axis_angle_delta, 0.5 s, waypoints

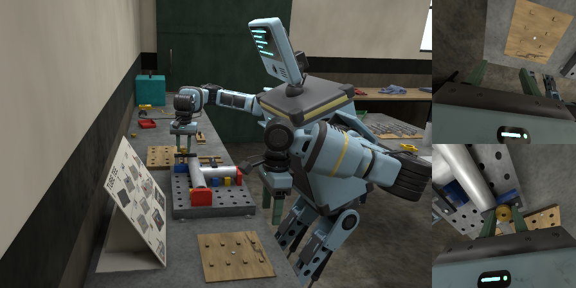R 489 -206 148, -1 0 -100, 95 -32 -1, 33. L 390 467 215, 0 0 -100, -11 -99 0, 69. Base. Camera 742 1140 649, -27 -91 -33, -96 27 4

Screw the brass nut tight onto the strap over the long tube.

right position: 0.1 0.0 -0.1; rotation: -0.01 0.00 -1.00 59.7; gripper: 2.7
left position: 0.0 0.0 0.0
base: 0.0 0.0 0.0
